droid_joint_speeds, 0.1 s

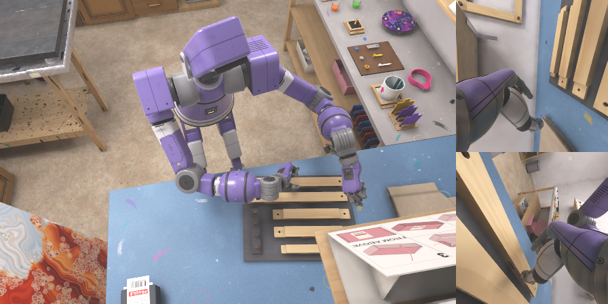R joints 72 -2 -66 76 89 -67 -118, 382 245 60, 22 66 -72, -95 32 0, 30, tips 15 16 124, 15 78 125, 6 44 74, -10 40 66. L joints 38 50 -1 111 37 -65 -37, 557 401 166, 45 54 -71, -77 64 0, 31, tips 15 -15 124, 15 -78 125, 6 -44 74, -10 -40 66. Torso joints 445. Base. Camera 823 -140 1230, -48 12 -87, 31 95 -4

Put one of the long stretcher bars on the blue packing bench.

[0.05, -0.01, -0.21, -0.25, 0.21, 0.14, -0.30, 0.68, 0.000, 0.000, 0.000, 0.000, 0.000, 0.000, 0.000, 0.000, 0.000, 0.000, 0.000, 0.000, 0.01, 0.00, -0.01, 0.00, 0.00, 0.00, 0.00, 0.68, 0.000, 0.000, 0.000, 0.000, 0.000, 0.000, 0.000, 0.000, 0.000, 0.000, 0.000, 0.000, -0.001, 0.000, 0.000, 0.00]
